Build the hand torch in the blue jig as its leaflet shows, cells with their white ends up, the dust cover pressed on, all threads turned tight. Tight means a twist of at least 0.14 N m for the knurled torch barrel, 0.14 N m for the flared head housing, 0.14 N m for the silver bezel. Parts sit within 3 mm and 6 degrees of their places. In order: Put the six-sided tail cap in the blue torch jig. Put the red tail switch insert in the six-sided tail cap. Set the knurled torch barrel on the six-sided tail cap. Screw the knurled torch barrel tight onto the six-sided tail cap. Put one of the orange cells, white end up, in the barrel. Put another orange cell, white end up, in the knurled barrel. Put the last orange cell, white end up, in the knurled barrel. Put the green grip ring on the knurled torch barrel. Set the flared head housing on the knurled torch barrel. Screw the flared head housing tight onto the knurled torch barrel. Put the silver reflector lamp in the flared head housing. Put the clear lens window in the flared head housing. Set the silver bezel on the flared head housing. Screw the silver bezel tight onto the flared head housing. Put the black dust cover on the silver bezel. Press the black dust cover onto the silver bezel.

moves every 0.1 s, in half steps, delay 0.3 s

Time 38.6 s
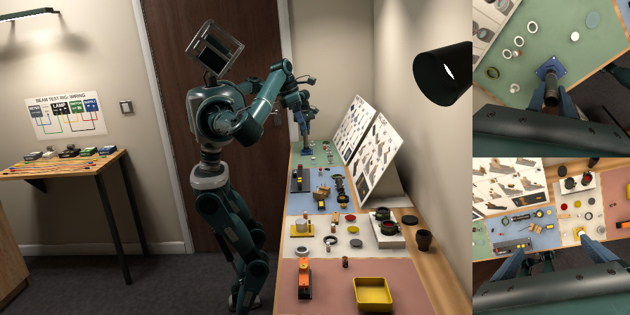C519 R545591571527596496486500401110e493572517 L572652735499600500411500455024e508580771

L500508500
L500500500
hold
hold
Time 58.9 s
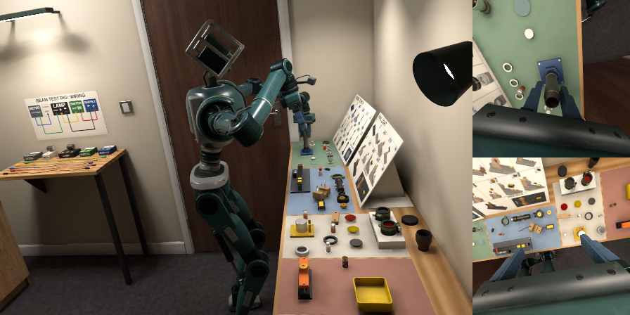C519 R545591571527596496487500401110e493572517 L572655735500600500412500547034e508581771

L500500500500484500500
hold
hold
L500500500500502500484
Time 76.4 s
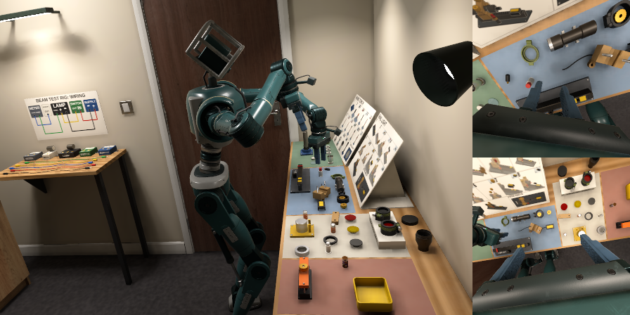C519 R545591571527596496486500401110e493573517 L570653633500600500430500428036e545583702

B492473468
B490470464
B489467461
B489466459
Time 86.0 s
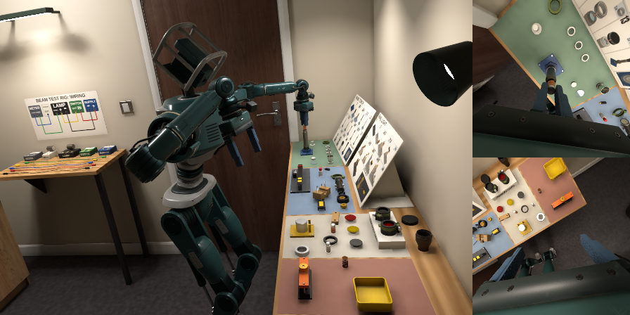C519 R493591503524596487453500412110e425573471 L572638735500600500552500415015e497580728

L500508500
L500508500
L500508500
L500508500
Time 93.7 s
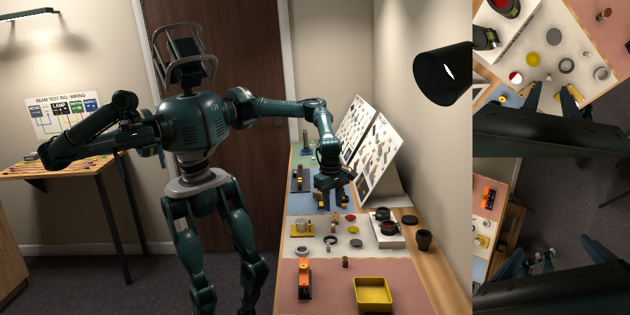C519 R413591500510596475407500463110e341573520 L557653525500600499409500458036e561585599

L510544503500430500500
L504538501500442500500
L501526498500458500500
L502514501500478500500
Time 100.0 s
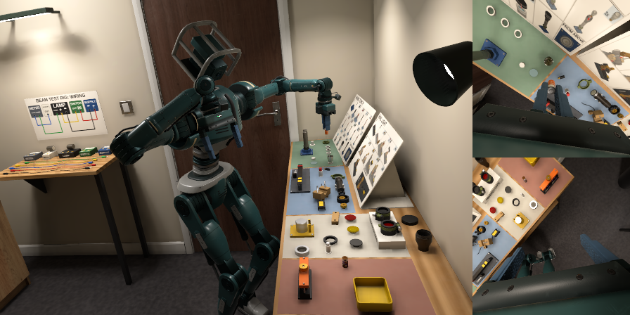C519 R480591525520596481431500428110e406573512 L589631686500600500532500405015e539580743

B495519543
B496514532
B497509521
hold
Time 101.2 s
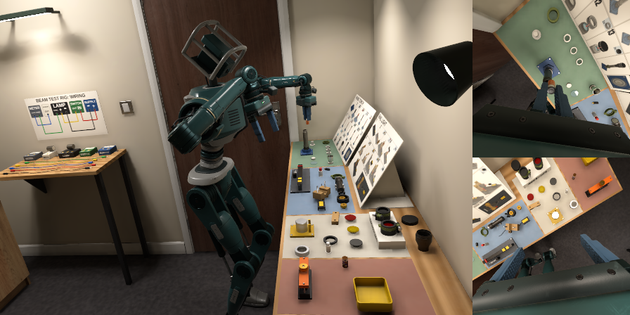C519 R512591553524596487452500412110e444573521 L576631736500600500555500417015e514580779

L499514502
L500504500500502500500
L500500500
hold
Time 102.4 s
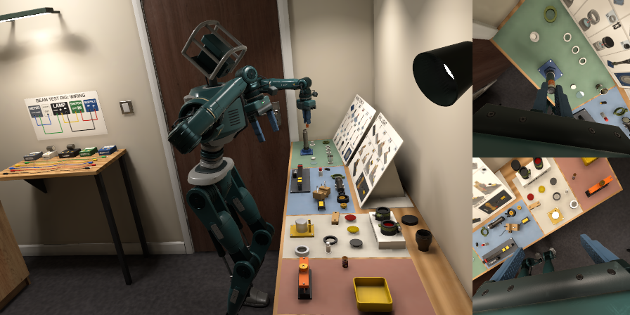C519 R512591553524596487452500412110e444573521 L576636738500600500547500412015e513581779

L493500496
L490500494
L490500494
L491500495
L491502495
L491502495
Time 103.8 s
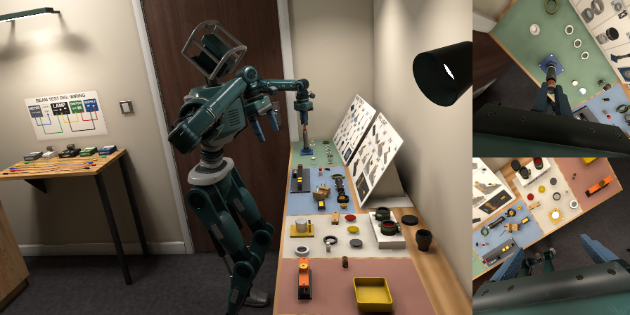C519 R512591553524596487452500412110e444573521 L572637735500600500547500412015e511581780

L500508500
L500508500
L500508500
L500508500
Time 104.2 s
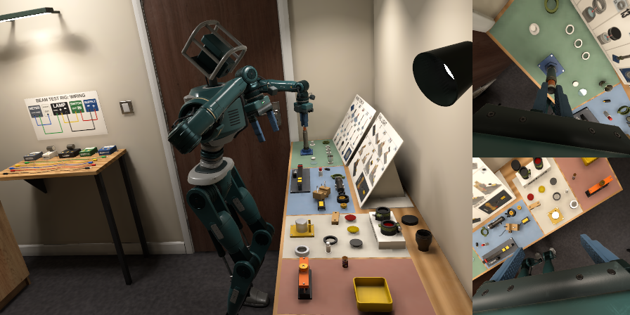C519 R512591553524596487452500412110e444573521 L572639735500600500547500412015e511581780

L498508499
L500508500
L500510500
L500510500
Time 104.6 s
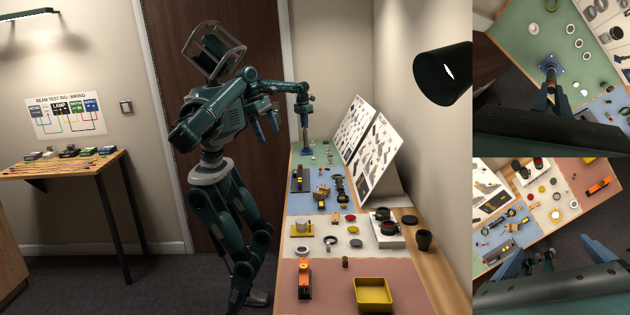C519 R512591553524596487452500412110e444573521 L572641735500600500547500412015e511581780

L500508500
L500504500
hold
hold
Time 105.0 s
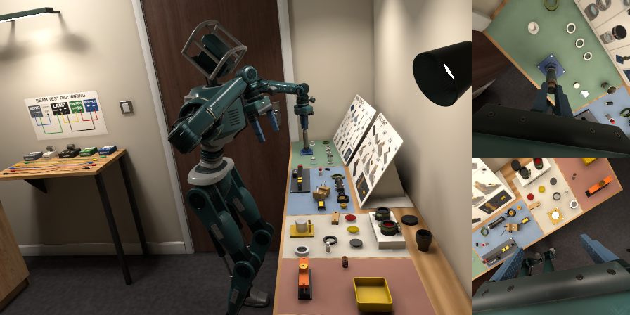C519 R512591553524596487452500412110e444573521 L572643735500600500547500412015e511581780

L500500500500500500512
hold
hold
hold
hold
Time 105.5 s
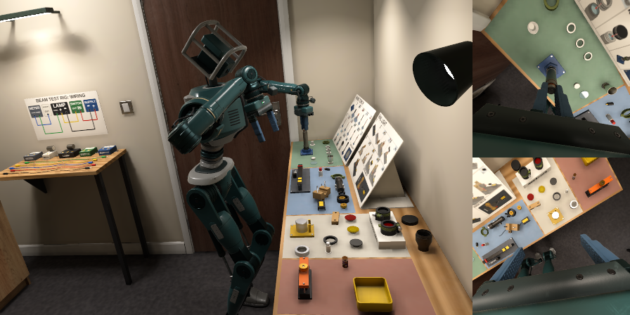C519 R512591553524596487452500412110e444573521 L572644735500600500547500412015e511581780

hold
L505488504500498500533
L514478514500494500500
L534488534500486500500
L555506552500478500500
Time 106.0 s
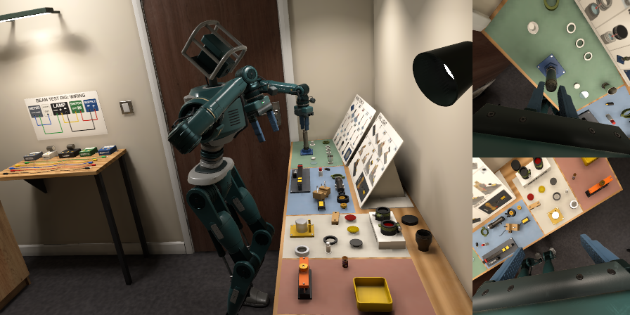C519 R512591553524596487452500412110e444573521 L572644735500600500547500412027e511581780

L568522563500474500500
L571532568501472498500
L569540567501472498500
L568546565501472498500
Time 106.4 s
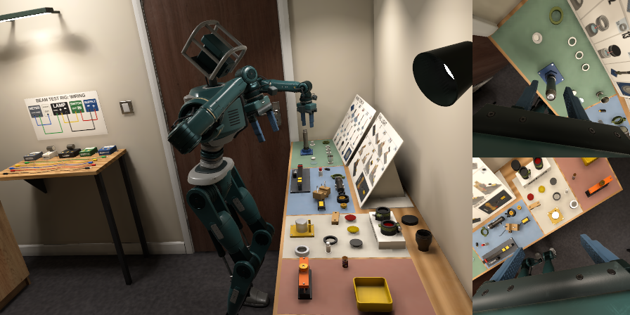C519 R512591552524596487452500412110e444573521 L579642742500600500556500417055e513580779

L566554564501472498500
L563560562501472498500
L557568554501472498500
L549576547501472498500e560520457
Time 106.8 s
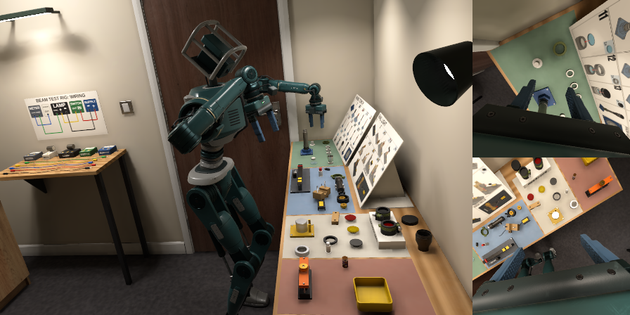C519 R512591553524596487452500412110e444573521 L594650756500600500572500431060e522581775

L534572531501476498500e549522461
L520558517501482498500e533524470
L506536508501490498500e514518486
Le505506497
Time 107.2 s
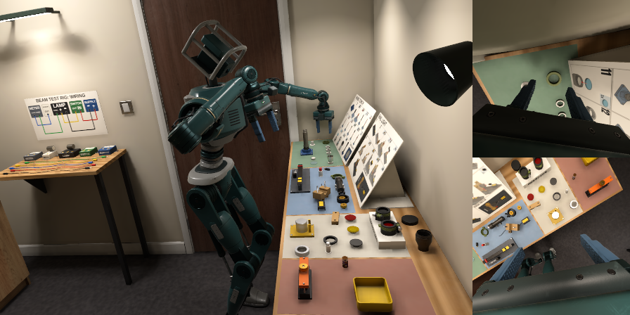C519 R512591553524596487452500412110e444573521 L606665768499600500585500448060e535585767

hold
hold
L493508484
L486516470498500499500
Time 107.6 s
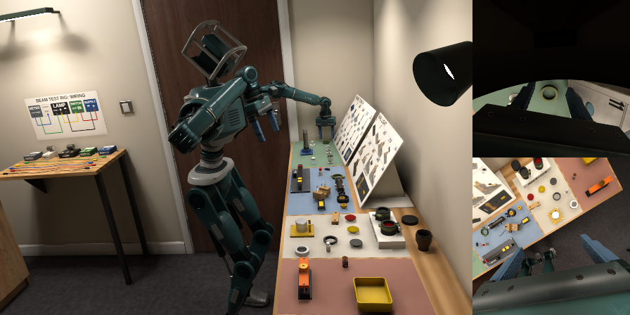C519 R512591553524596487452500412110e444573521 L608673771500600500589500455060e539588763

L486520473
L493520484
L498512493
L498504499
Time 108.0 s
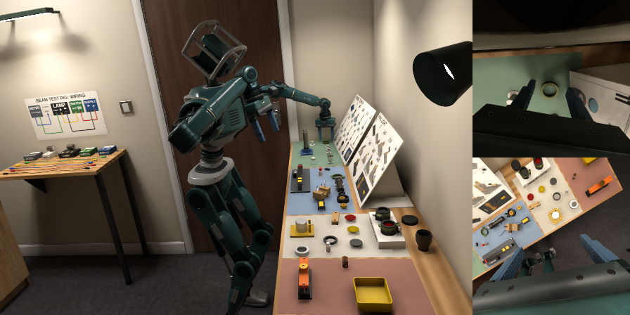C519 R512591553524596487452500412110e444573521 L607674767501600500589499455060e538588764

hold
L500500500500500500473
hold
hold
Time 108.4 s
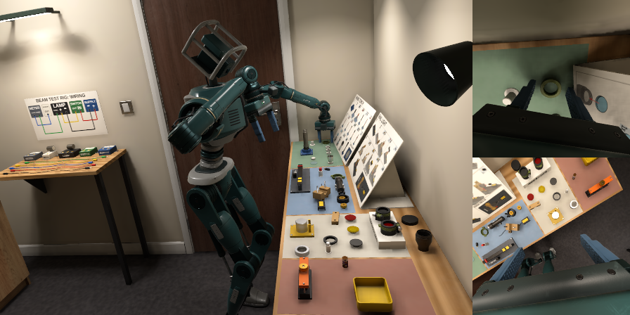C519 R512591553524596487452500412110e444573521 L606677765501600500589499455060e538589764

hold
hold
hold
L500500500500500500494
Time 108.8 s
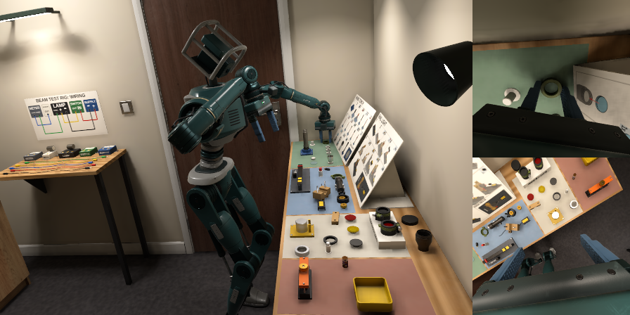C519 R512591553524596487452500412110e444573521 L606677765501600500589499455039e538589764

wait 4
L498474499500506503500
L495446496500516503500
L489426488500524500500
L480420480500530500500
L471422473500534500500
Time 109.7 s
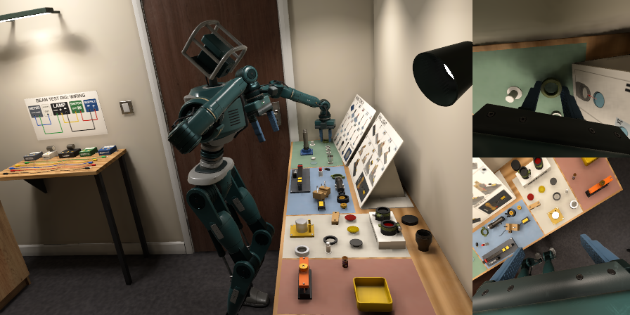C519 R512591553524596487452500412110e444573521 L606673765500600500588500452038e538588764

L464428465500534500500
L457434458499534502500
L452440451499534502500
L446450446499534502500
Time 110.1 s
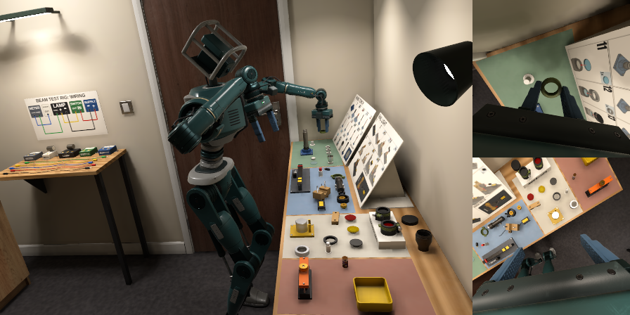C519 R512591553524596487452500412110e444573521 L601656760501600500574500433038e530583771

L443458444499532502500
L443466441499532502500
L444476442499532502500
L454492453500526503500
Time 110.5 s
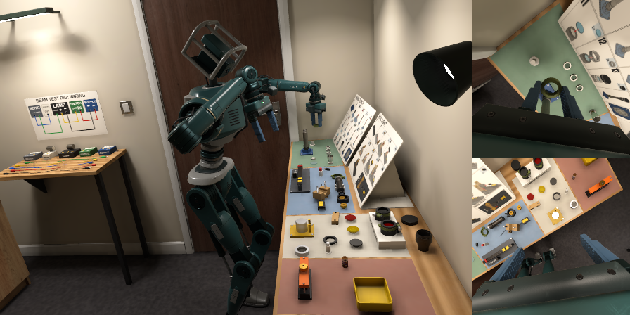C519 R512591553524596487452500412110e444573521 L590644749501600500555500416038e521581776

L468504470499518502500
L485506484
hold
hold
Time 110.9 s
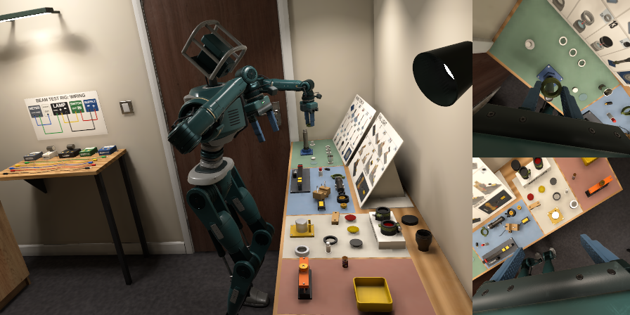C519 R512591552524596487452500412110e444573521 L579640738500600500536500407038e515580778

L500502500
hold
L496500499
L491500498
L488500495
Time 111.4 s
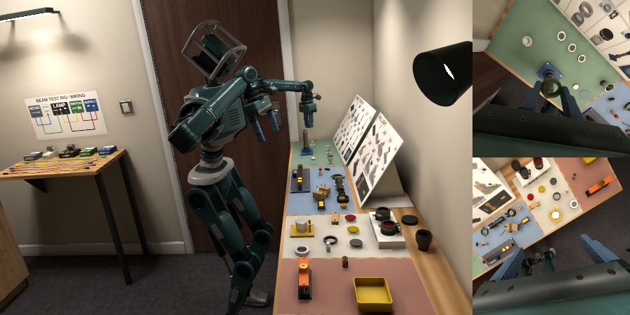C519 R512591553524596487452500412110e444573521 L578640737500600499534499406038e515580778

L488500495503500500500
L490500497
L490500497
L490502497
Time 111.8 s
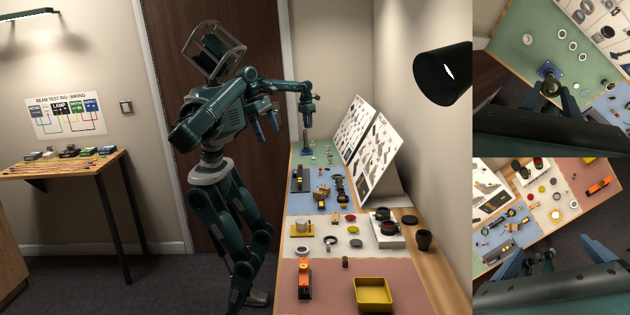C519 R512591553524596487452500412110e444573521 L576641737500600499534499406038e513580779

L490502497
L490502497e493506502
L490502497e493506502
L493504496e494502500
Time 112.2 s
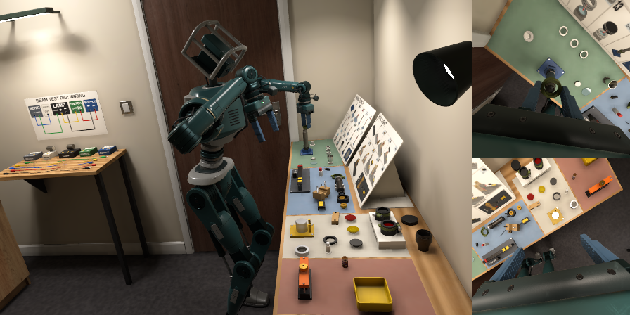C519 R512591553524596487452500412110e444573521 L574641736500600501534501406038e512580779

L494506498e497500500
L497508500e499500502
L500508500e500500500
L501508498e500500500
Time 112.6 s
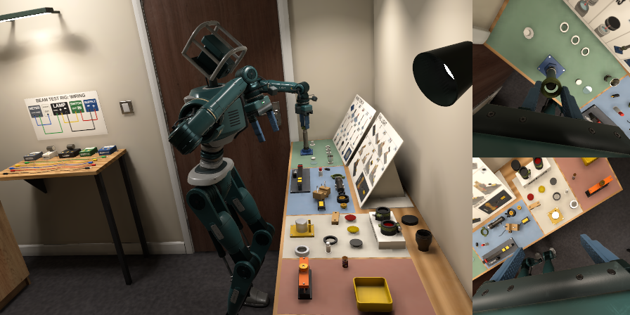C519 R512591553524596487452500412110e445573521 L572641735500600501534500406038e511581780

L500508500e500500500
L500508500e500500500
L500508500e500500500
L500508500e500500500
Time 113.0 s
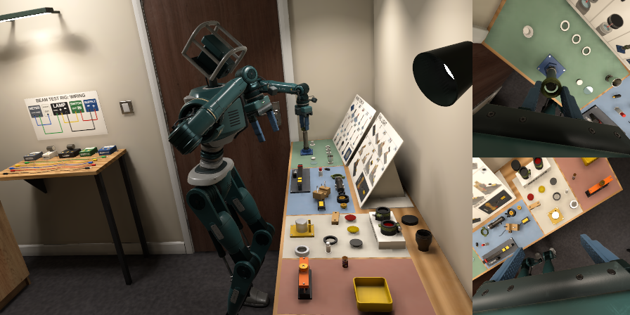C519 R512591553524596487452500412110e445573521 L572643735500600501534500406038e511581780

L500508500e500500500
L500508500e500500500
L500508500e500500500
L500508500e500500500
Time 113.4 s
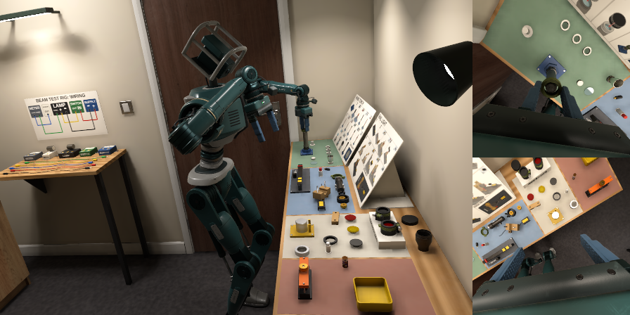C519 R512591553524596487452500412110e445573521 L572645735500600501534501406038e511581780

L500508500e500500500
L500508500e500500500
L500508500e500500500
Le500500500
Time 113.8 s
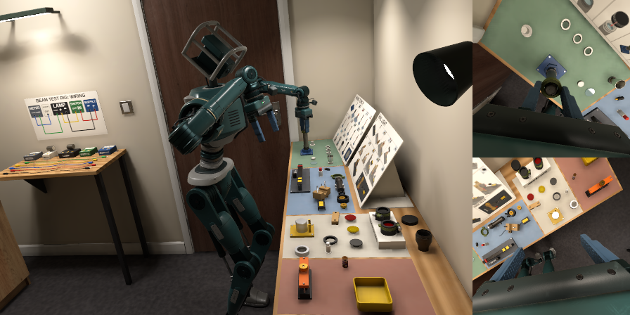C519 R512591553524596487452500412110e445573521 L572647735500600501534501406038e512581779

hold
hold
L500520500
L500544500
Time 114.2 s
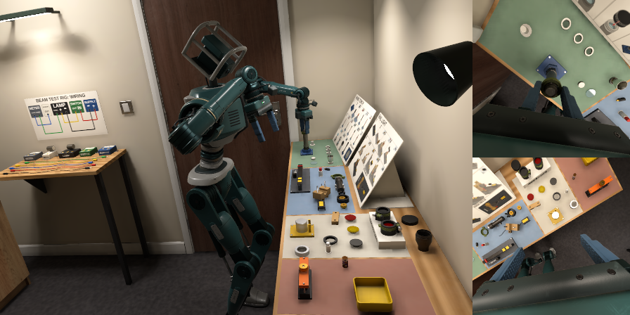C519 R512591553524596487452500412110e445573521 L572648735500600501534500406038e512581779

L500554500497500500500
L500552500
L500548500
L500542500
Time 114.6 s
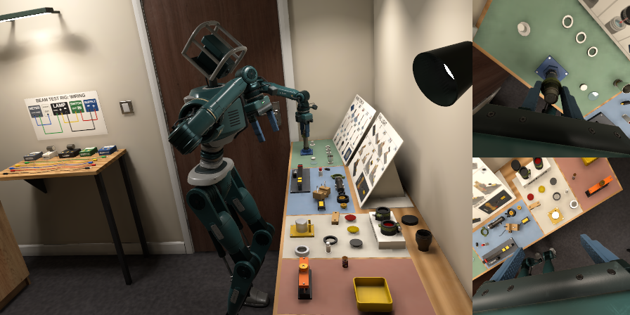C519 R512591553524596487452500412110e445573521 L571654735500600500534500406038e513581779

L500526500
hold
hold
hold
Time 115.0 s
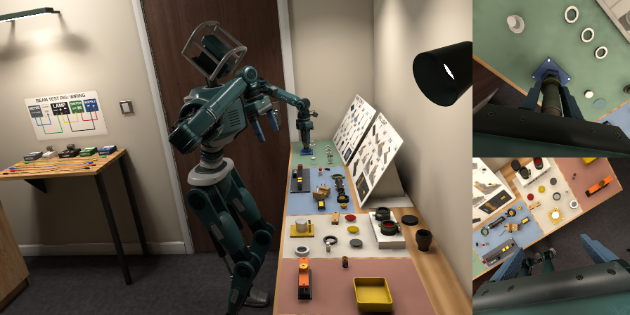C519 R512591553524596487452500412110e445573521 L571664735500600500534500406038e515582778

L500500500500500500513
hold
hold
hold
hold
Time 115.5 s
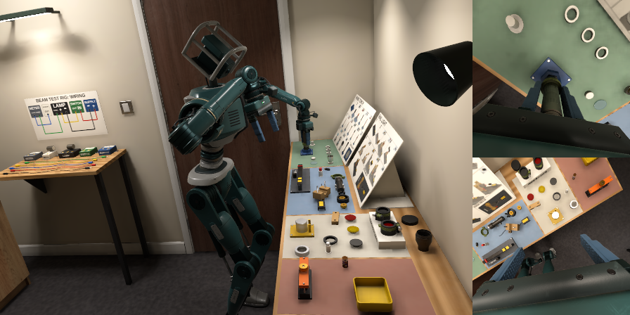C519 R512591553524596487452500412110e445573521 L572665735500600499534499406042e516582778

hold
L500466500501500498515
L500432500
L500410500502500501500
L500404500
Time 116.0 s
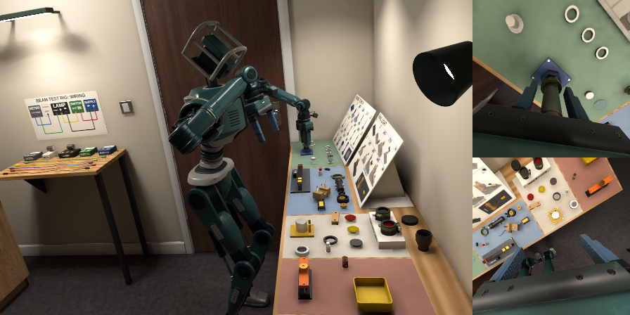C519 R512591553524596487452500412110e445573521 L571664735500600500534500406051e516582778

L505416507500502500500
L510438522500504500500
L525458550500504500500
L539474572500506500500
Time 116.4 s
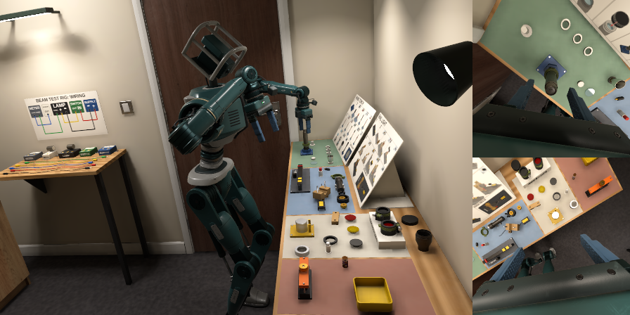C519 R512591552524596487452500412110e445573521 L572644735500600500534500406066e512580779

L535496569502506501500
L525512550502504501500
L514510527500502500500
hold
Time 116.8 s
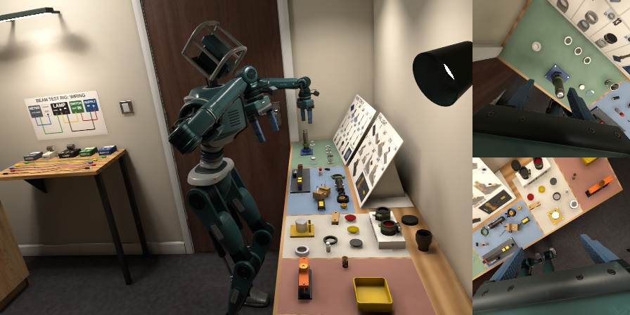C519 R512591553524596487452500412110e445573521 L578636747500600500530500405066e510580780

hold
hold
B500499499
B502496493
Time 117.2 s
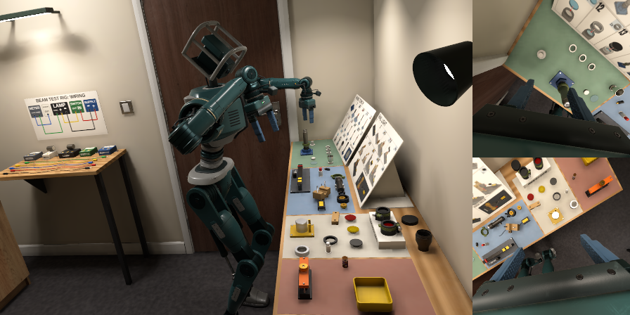C519 R512591553524596487452500412110e445573521 L580638752500600500529500404066e510580780

B504491482
B507484470
B509478458
B512473448
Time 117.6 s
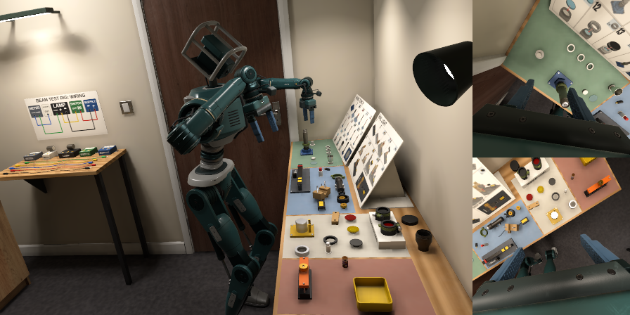C519 R511591551524596486451500413110e444573521 L581638749500600500528500404066e511580779

B513469441
L501500498 B514466436
B514465433
B514465433
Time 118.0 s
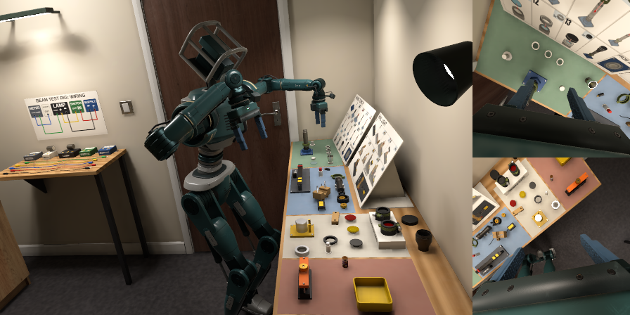C519 R496591533522596483439500421110e428573513 L593638720500600500514500401066e525580762

B513466435
B513469440
B511473447
B509477457
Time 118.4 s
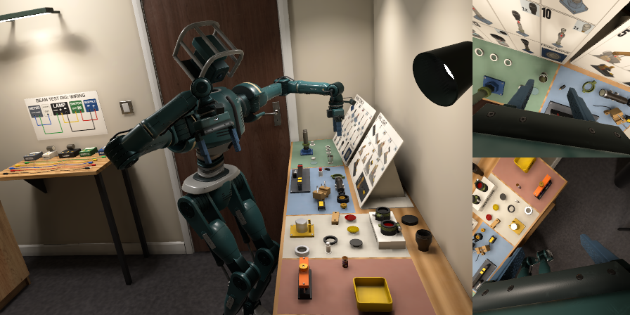C519 R470591511518596479424500434110e399573506 L603638674500600500494500400066e545580729

B507483468
B505490479
B503496490
B504497491
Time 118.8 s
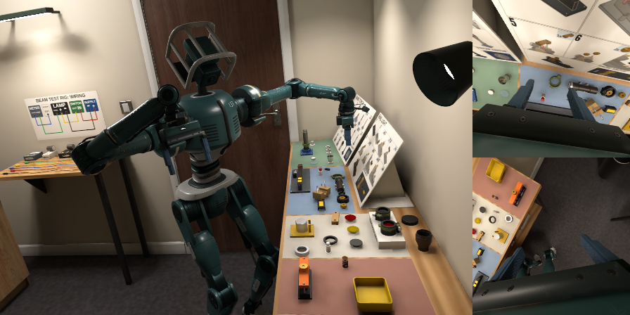C519 R447591498515596477415500447110e375573504 L604638639500600500479500402066e555580700

B509493481
B516487465
B523482452
B528478441
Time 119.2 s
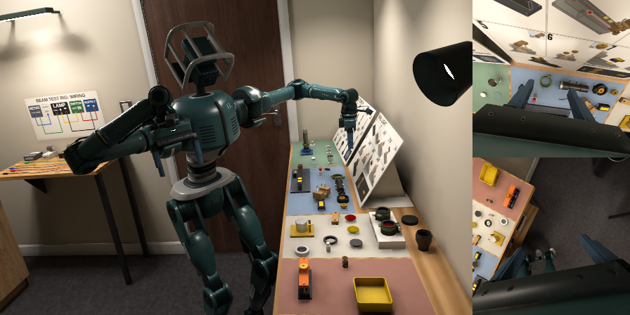C519 R442591496514596476413500450110e369573504 L604638631500600500475500403066e558580692

B531475434
B532474429
B532473428
B531474430
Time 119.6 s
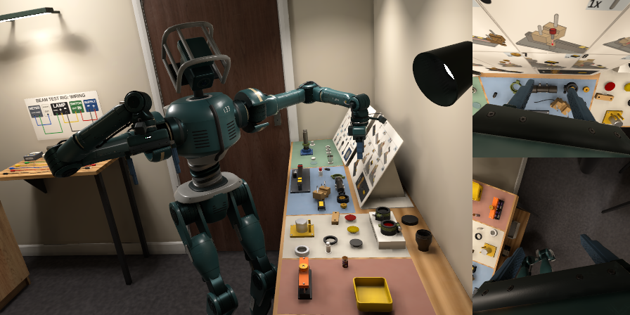C519 R424591485510596474407500464110e355573504 L604638593500600500460500408066e567580665

B529476435
B526479442
B522483453
B516488466
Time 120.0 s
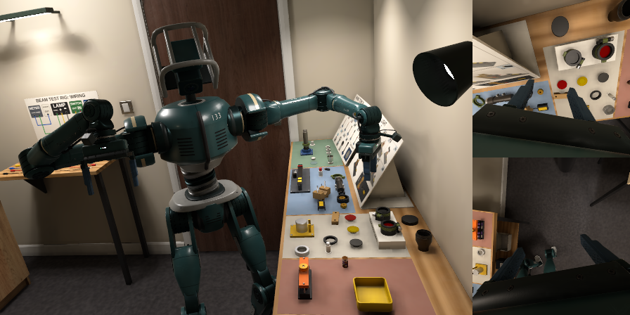C519 R395591474504596473401500485110e332573508 L595638541500600500442500419066e574580619

B509493481
hold
hold
hold
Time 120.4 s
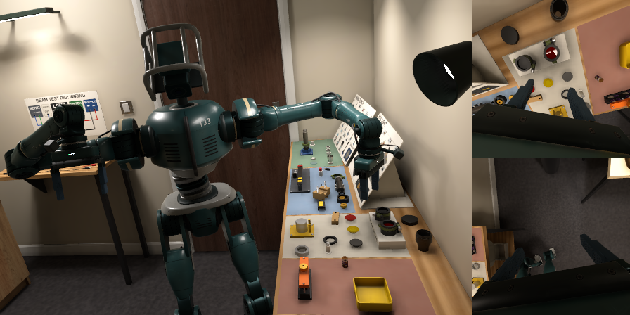C519 R377591471501596473400500498110e317573514 L584638512500600500432501427066e573580588

hold
hold
L515492489497490497500
L535488477495480496500
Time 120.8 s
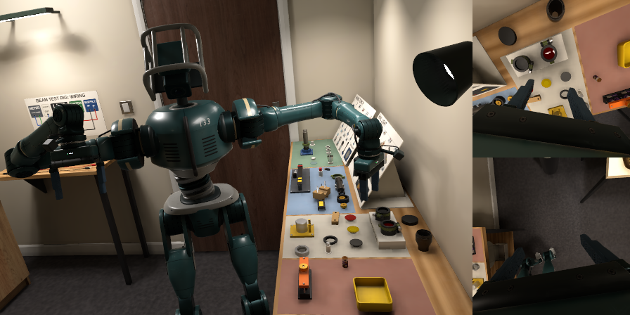C519 R377591472501596473400500498110e316573515 L584638512500600500431500427066e573580586

L562500458494468492500
L585520443492458485500
L594540438491452482500
L595552441493450484500
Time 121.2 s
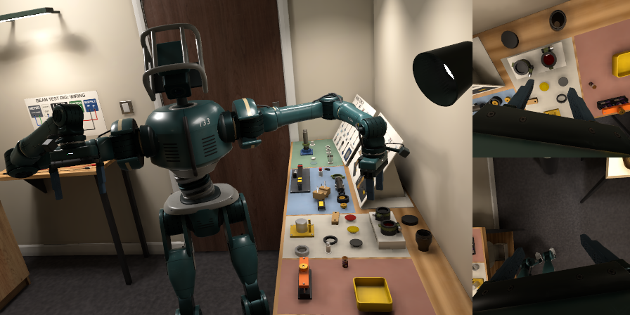C519 R377591472501596473400500498110e316573515 L589636508502600498439500421066e573580584

L586566445495450488500
L574576453498452493500
L550576469498460496500
L527564484500470497500
